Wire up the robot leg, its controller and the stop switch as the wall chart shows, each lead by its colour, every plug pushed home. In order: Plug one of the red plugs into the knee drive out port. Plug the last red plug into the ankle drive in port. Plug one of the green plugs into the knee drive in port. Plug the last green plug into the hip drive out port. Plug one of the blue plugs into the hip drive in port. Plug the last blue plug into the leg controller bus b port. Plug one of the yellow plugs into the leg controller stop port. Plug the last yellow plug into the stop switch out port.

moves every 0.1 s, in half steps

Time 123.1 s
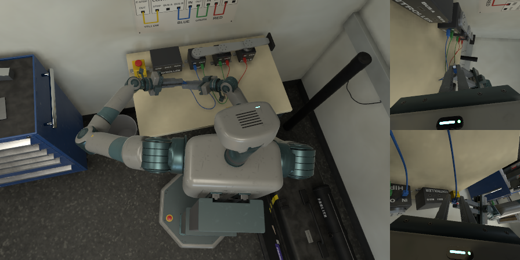C570 R509821431421555529446462425028e613816351 L506819433590532530523407530012e408788337

hold
hold
hold
hold
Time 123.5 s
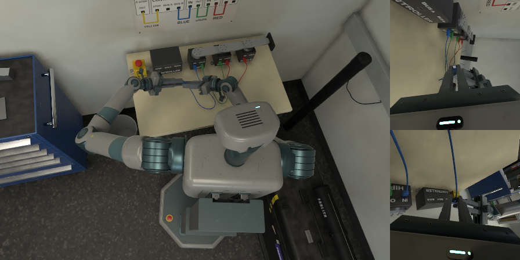C570 R509821431421555529446462425018e613816351 L506819433590532530523407530012e408788337

hold
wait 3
L503498499500500500512
hold
hold
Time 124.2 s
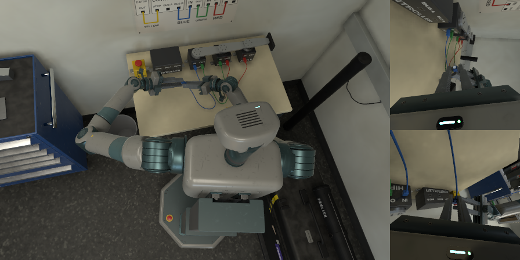C570 R509821431421555529446462425015e613816351 L506819433590532530523407530024e408788337

L502498497
L496496495
L484492491
L460484485
L429476476e461468467
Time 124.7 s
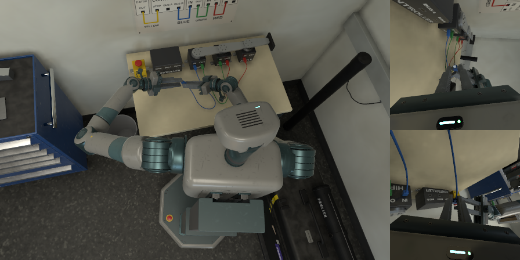C570 R509821431421555529446462425015e613816351 L504818432590532530523407530024e407787335

L401470467e450458454
L383470464e447452447
Re509496509 L398472470e458460456
Re528486523 L434482479e474474474
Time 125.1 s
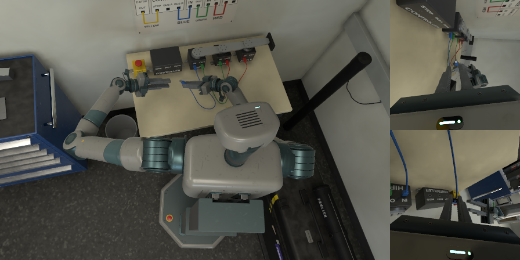C570 R509821431421555529446462425015e613816352 L487814428590532530523408531024e399780327

Re548476536 Le490488490
Re560466545 L493496496
Re562460549
R501500498502502501500e546468537 L495496497
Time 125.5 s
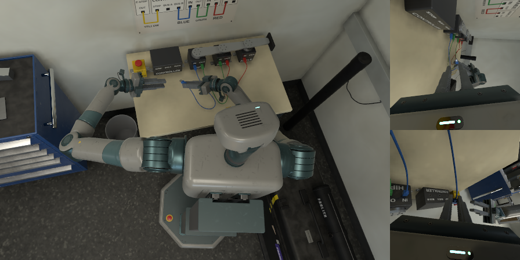C570 R509821431422555529446463425015e622812357 L483813427590532530523407530024e397778326

R500506504504508497500 L483494493
R496516516508520493500 L479494493
R491528529514534487500 L483494493
R485540542518548480500
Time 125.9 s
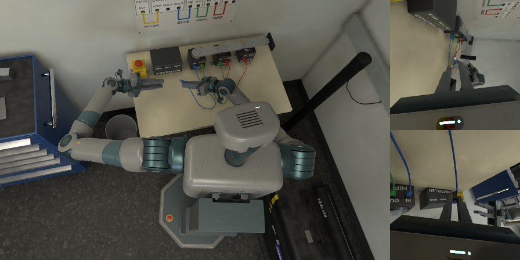C570 R508823433426556537439467428015e622812358 L481813426590532530522407530024e397777325

R486550554521558475500
R484554562523564472500
R485556563522568469500e342526446
R484552562518566469500e347506467
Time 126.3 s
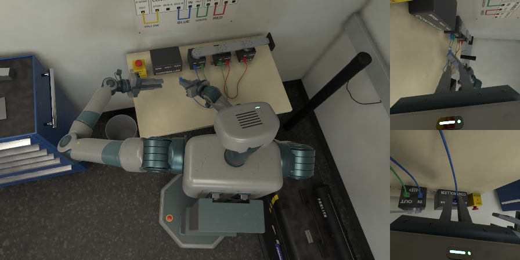C570 R506831441446559560419481445015e603818349 L480813426590532530523407530024e396777325

R485548560514560471500e369484500
R487540557510546478500e399472524
R488532553507530483500e435466542
R493522544505518491500e465468547
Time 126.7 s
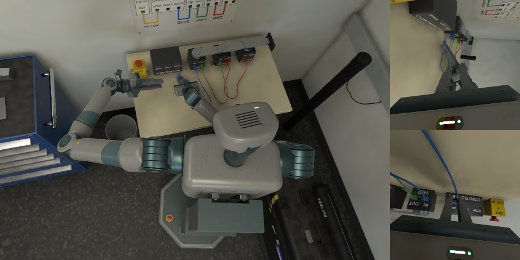C570 R503840452477560577404498473015e585815350 L480813426590532530523407531024e396777325

R496514532502508497500e487474543
R498506520e498482533
hold
hold
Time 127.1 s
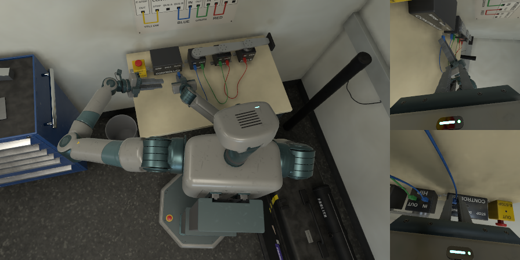C570 R502842457481560578403500476015e584812356 L480813426590532530523407530024e396777325

hold
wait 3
R503498499
R503496504
R502494508
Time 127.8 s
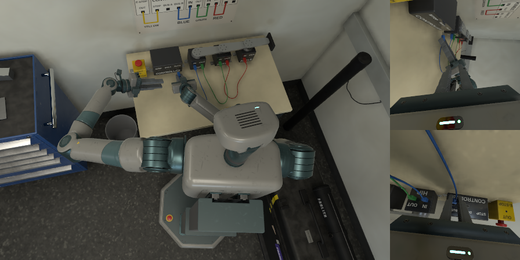C570 R502842457481560578403500476015e584812356 L480813426590532530523407530024e396777325

R500494512
R500496512
R499496513
R498496512
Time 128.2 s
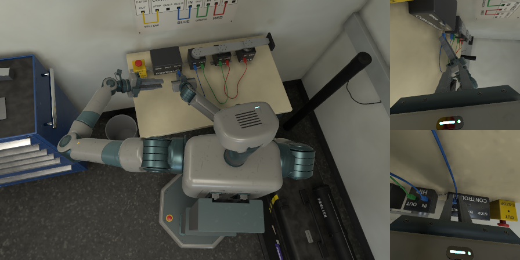C570 R501841459481560578403500476015e584811357 L480813426590532530523407530024e396777325

R498496512
R498498512
R498498512
R499496513
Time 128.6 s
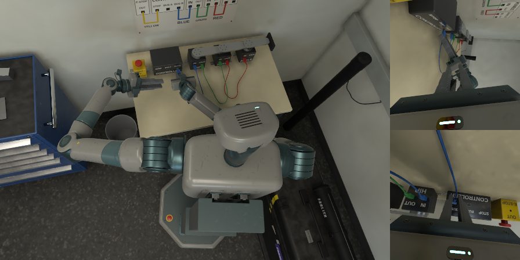C570 R501841462481560578403500476015e583810359 L480813426590532530523407530024e396777325

R499498513
R499498518
R498498520
R498498520
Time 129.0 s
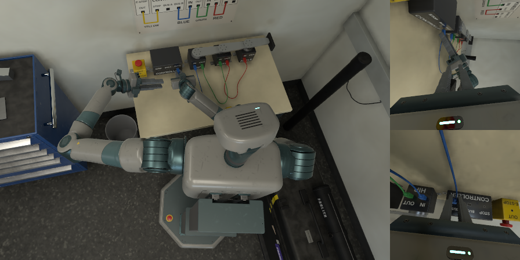C570 R500841463481560578403500476015e582809360 L480812426590532530523407530024e396777325

R497498521
R498498524
R497498521
R502498501
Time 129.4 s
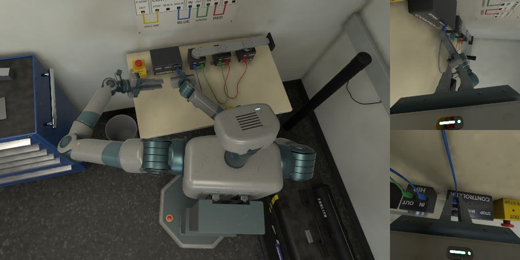C570 R500841464481561577403500476015e581808361 L480812425590532530523407530024e397777325

hold
hold
hold
R502498501
